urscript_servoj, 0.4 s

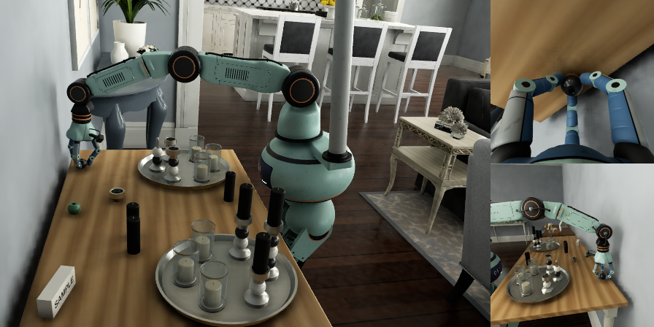R joints 10 70 37 1 62 -26, 681 -125 23, 5 -1 -100, 96 27 5, 29, tips 0 -23 146, 20 11 146, -20 11 146. Torso joints 280. Base. Camera 488 1328 650, -24 -89 -39, -97 22 9
servoj([0.1733, 1.2269, 0.6542, 0.0212, 1.0740, -0.4514])
rq_move(202)
set_thumb([0.000, -0.023, 0.146])
set_index([0.020, 0.011, 0.146])
set_middle([-0.020, 0.011, 0.146])
set_torso([0.280])
set_base([0.000, 0.000, 0.0000])

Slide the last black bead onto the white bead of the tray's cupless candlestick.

servoj([0.1783, 1.0711, 0.8400, 0.0295, 1.0423, -0.5640])
rq_move(229)
set_thumb([0.000, -0.014, 0.142])
set_index([0.008, 0.004, 0.141])
set_middle([-0.008, 0.004, 0.141])
